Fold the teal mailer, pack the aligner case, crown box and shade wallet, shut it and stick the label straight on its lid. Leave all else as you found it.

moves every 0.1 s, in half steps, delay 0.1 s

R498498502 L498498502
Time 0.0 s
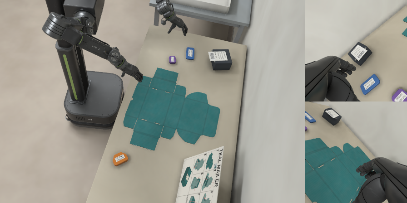C557 R490833502500600500600500493080t513490603i518589604m503590605r489590602l476588586e408743498 L554837591500600500400500508080t513510603i518411604m503410605r489410602l476412586e503778664

R498492502e502496498 L498492502
R498478502e502482498 L498478502e500482498
R498460502e502464500 L497460504e500464500
R497448504e504448503 L497448504e500452500
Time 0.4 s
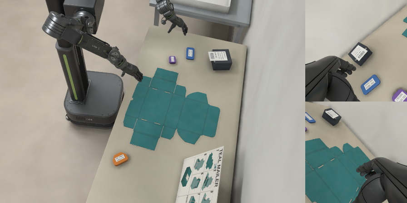C557 R490832502500600500600500493080t513490603i518589604m503590605r489590602l476588586e408742498 L554835591500600500400500508080t513510603i518411604m503410605r489410602l476412586e503777664

R497446504e505448497 L497446504e500448498
R497458504e503460494 L498458502e500458498
hold
hold
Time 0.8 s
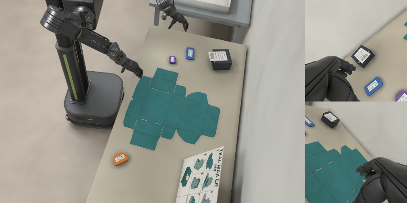C557 R490824502500600500600500493080t513490603i518589604m503590605r489590602l476588586e409734498 L553827591500600500400500508080t513510603i518411604m503410605r489410602l476412586e503769664

hold
hold
hold
R498496502 L497498504 B500499499
B499493497
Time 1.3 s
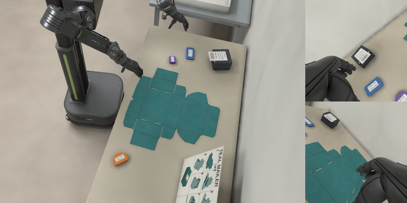C557 R490823502500600500600500493080t513490603i518589604m503590605r489590602l476588586e408733498 L554827591500600500400500508080t513510603i518411604m503410605r489410602l476412586e503768664

B498483493
B497473488
B496464484
B494456480
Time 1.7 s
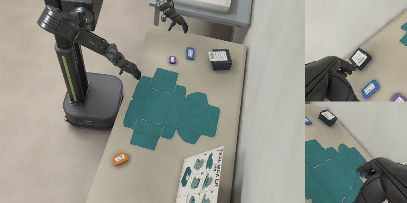C557 R487823496500600499600500491080t513490603i518589604m503590605r489590602l476588586e405732492 L552827584500600500400500510080t513510603i518411604m503410605r489410602l476412586e503768655

B493449477
B493445475
B493441474
B492440473
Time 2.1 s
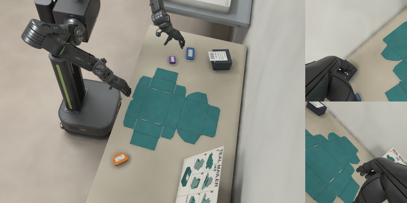C557 R475823469500600500599500484080t513490603i518589604m503590605r489590602l476588586e393732472 L546827552500600500401500516080t513510603i518411604m503410605r489410602l476412586e502768629

B492440473
B492442474
B493445476
B494450478
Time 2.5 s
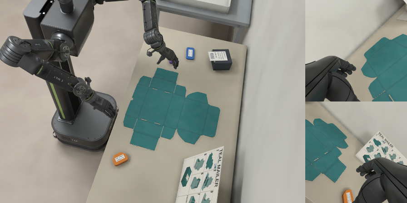C557 R458823438500600500597500476080t513490603i518589604m503590605r489590602l476588586e377732448 L535827516500600500403500524080t513510603i518411604m503410605r489410602l476412586e498768596

B495457481
B496465484
R501498508 B497474488
B498484493
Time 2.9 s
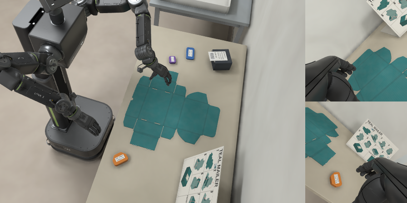C557 R444823417500600500596500471080t513490603i518589604m503590605r489590602l476588586e364732431 L526827490500600501404500529080t513510603i518411604m503410605r489410602l476412586e493768572

hold
hold
hold
hold
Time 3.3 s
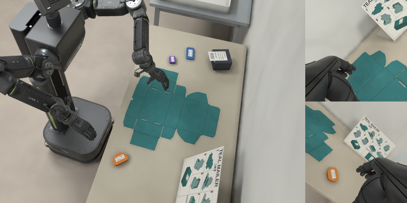C557 R441823413500600500595500470080t513490603i518589604m503590605r489590602l476588586e361732428 L524827485500600500405500531080t513510603i518411604m503410605r489410602l476412586e492768568

hold
hold
hold
hold
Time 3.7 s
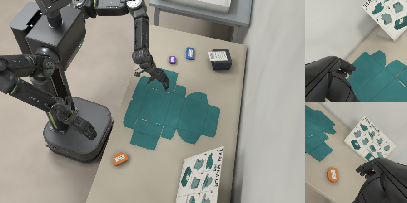C557 R441823413500600500595500470080t513490603i518589604m503590605r489590602l476588586e361732428 L524827485500600500405500531080t513510603i518411604m503410605r489410602l476412586e492768567

hold
R500498502
R499500494500502498500
R503504482503506494500e489524480
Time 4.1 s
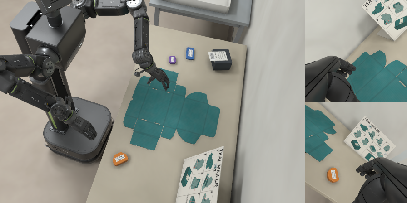C557 R441823413500600500595500470080t513490603i518589604m503590605r489590602l476588586e361732428 L524827485500600500405500531080t513510603i518411604m503410605r489410602l476412586e492768567

R507510471506510491500e479544466
R510516459508512489500e473566451
R516528450512516488500e471588441
R523540443514518488500e472608433
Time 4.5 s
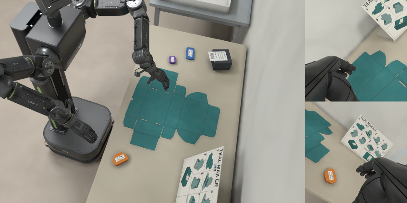C557 R443825409504600503594497465080t513490603i518589604m503590605r489590602l476588586e359738424 L524827485500600500405500531080t513510603i518411604m503410605r489410602l476412586e492768567

R531558442518518489500e483632426
R545578448520516489500e500650425
R561598463523514494500e524666425
R579612484523510498500e551674431
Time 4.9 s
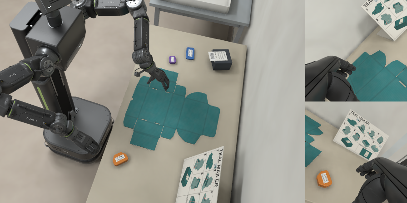C557 R447833400511599512590495456080t513490603i518589604m503590605r489590602l476588586e355757413 L524827485500600500405500531080t513510603i518411604m503410605r489410602l476412586e492768567

R602622510522502501500e580676440
R621624539521496505500e611674453
R639620568517488511500e638658471
R653606595510480514500e664636489
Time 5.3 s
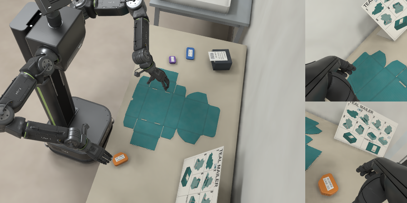C557 R462852399511596525588502453080t513490603i518589604m503590605r489590602l476588586e366785402 L524827485500600500405500531080t513510603i518411604m503410605r489410602l476412586e492768567

R662588617504472515500e683608507
R662566631496468515500e695580525
R654542638487466516500e692552540
R645520636479466515500e686530556
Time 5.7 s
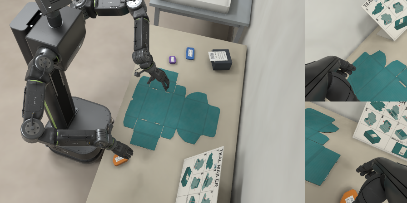C557 R487869415499595532593512466080t513490603i518589604m503590605r489590602l476588586e393804402 L524827485500600500405500531080t513510603i518411604m503410605r489410602l476412586e492768567

R629502630474466512500e672510566
R613488619472470510500e655496571
R595478604471474506500e631484569
R577474587473478504500e605478563
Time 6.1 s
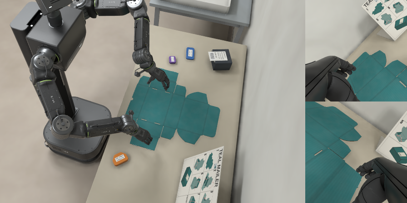C557 R508871436486597519597517482080t513490603i518589604m503590605r489590602l476588586e420808411 L524827485500600500405500531080t513510603i518411604m503410605r489410602l476412586e492768567

R560474568477482502500e582478556
R543478549482486501500e560482544
R526484530
hold
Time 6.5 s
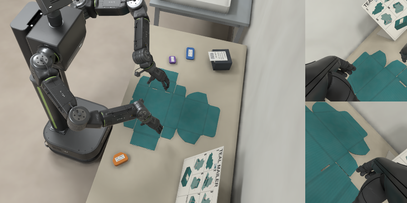C557 R519868447482598505598518490080t513490603i518589604m503590605r489590602l476588586e435804420 L524827485500600500405500531080t513510603i518411604m503410605r489410602l476412586e492768567

hold
hold
hold
hold
hold
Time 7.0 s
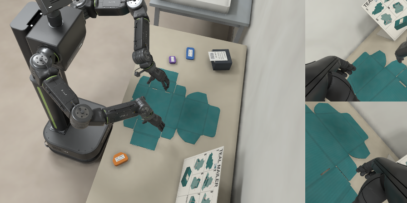C557 R521867449483598502598517492080t513490603i518589604m503590605r489590602l476588586e437804422 L524827485500600500405500531080t513510603i518411604m503410605r489410602l476412586e492768567

R495498503
hold
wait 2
R512524486t500501500i500499500m500499500r500499500l500499500 L533524509500496514500t500499500i500501500m500501500r500501500l500501500
R527550468498500502500t500506501i500494501m500493500r500493500l500495503 L570552521500490528500t500494501i500506501m500507500r500507500l500505503
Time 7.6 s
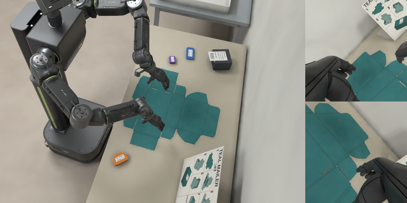C557 R521867449483598502598517492080t513490603i518589604m503590605r489590602l476588586e437804422 L524827485500600500405500531080t513510603i518411604m503410605r489410602l476412586e492768567

R540572454t500511501i500488501m500488500r500488500l500492504 L596574535500490538500t500489501i500511501m500512500r500512500l500508504
R542576452498500500500t500515501i500486501m500488500r500488500 L604584549495492542500t500485501i500514501m500512500r500512500
R528558466t500513500i500488500m500488500r500488500l501493503 L595586566490498541500t500487500i500512500m500512500r500512500l501507503
R513530482t500511500i500490500m500489500r500489500l501492502 L581584580484506540500t500489500i500510500m500511500r500511500l501508502
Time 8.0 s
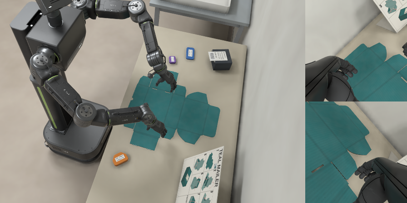C557 R526876443481598502598519492065t513500605i518577606m503579605r490579602l476581589e441808427 L536836489481598500405482526065t513500605i518422606m503421605r490421602l476419589e494777566

Rt500510500i500495500m500496500r500493500l500491502 L562582597479516533500t500490500i500504500m500504500r500507500l500509502
R498500500t500502500i500499500m500499500r500499500l500496501 L546580608476524523500t500498500m500501500r500501500l500504501
Rt500504500i500498500m500499500r500499500l500497500 L532576616478528511500t500496500i500502500m500501500r500501500l500503500e498564579
Rt501516497i500491499m500494499 L523572621482528497500t501484497i500509499m500506499e496552588
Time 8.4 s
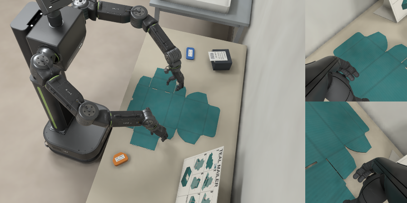C557 R528880441482598501598518492045t513512605i518569606m503571605r490569602l477572592e442810429 L547850502462592493413466535045t513488605i518430606m503429605r490431602l477428592e495791572

Rt500499500i500499500m500498500l500499500 L519570621490524486500t500501500i500501500m500502500r500502500l500501500e490540592
Rm500499500l500499500 L516570618499518480500i500499500m500501500l500501500
L514574614510508473500
L515580608519500471500
